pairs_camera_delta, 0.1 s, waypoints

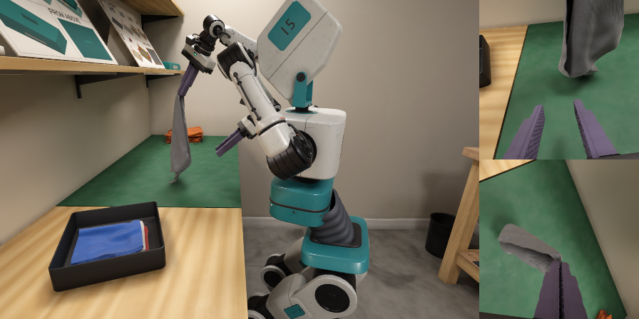R -219 -259 1007, -51 73 45, -65 -67 35, 2. L -78 -33 1029, -76 64 12, -12 -31 94, 44. Base. Camera 443, 2 -95 -31

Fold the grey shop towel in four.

R: position x=+0 y=+0 z=+1 grip=-2 | L: position x=+0 y=+0 z=+0 rotation rx=+0.0 ry=+0.2 rz=+0.1 | base forward=+0 left=+0 turn_left=+0.0
